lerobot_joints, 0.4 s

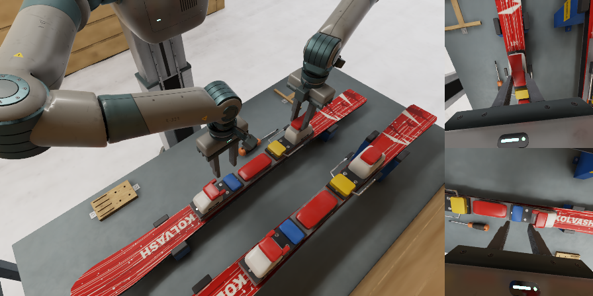R joints 91 34 -111 114 82 -71 -98, 526 -143 179, 0 0 -100, 0 -100 0, 50. L joints 86 36 -104 111 81 -76 -14, 547 155 176, 0 0 -100, 100 -1 0, 35. Torso joints 894. Base. Camera 833 -361 801, -48 33 -81, 62 78 -4
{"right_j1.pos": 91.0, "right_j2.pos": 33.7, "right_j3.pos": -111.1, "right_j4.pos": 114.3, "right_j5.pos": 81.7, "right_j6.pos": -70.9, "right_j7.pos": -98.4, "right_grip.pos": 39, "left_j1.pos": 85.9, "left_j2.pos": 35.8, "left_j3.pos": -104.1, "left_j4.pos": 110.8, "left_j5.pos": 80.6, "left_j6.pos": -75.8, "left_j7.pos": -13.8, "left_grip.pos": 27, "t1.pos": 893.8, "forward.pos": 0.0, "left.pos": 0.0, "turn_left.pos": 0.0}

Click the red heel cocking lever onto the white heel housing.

{"right_j1.pos": 91.0, "right_j2.pos": 33.7, "right_j3.pos": -111.1, "right_j4.pos": 114.3, "right_j5.pos": 81.7, "right_j6.pos": -70.9, "right_j7.pos": -98.4, "right_grip.pos": 39, "left_j1.pos": 85.4, "left_j2.pos": 35.9, "left_j3.pos": -104.2, "left_j4.pos": 110.6, "left_j5.pos": 80.1, "left_j6.pos": -75.5, "left_j7.pos": -13.5, "left_grip.pos": 19, "t1.pos": 893.8, "forward.pos": 0.0, "left.pos": 0.0, "turn_left.pos": 0.0}
